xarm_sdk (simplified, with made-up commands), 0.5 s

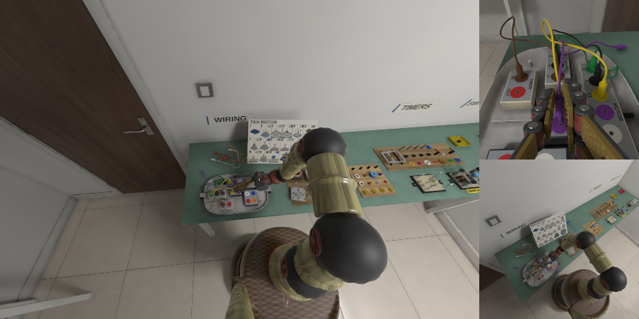R 418 193 76, -6 88 -47, 100 7 0, 11. Base. Camera 48 190 934, 56 -2 -83, -3 -100 0
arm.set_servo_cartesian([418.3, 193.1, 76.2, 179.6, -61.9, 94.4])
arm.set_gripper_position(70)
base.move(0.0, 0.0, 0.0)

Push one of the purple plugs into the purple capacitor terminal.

arm.set_servo_cartesian([418.3, 185.3, 74.8, 179.6, -61.9, 94.3])
arm.set_gripper_position(55)
base.move(0.0, 0.1, 0.0)
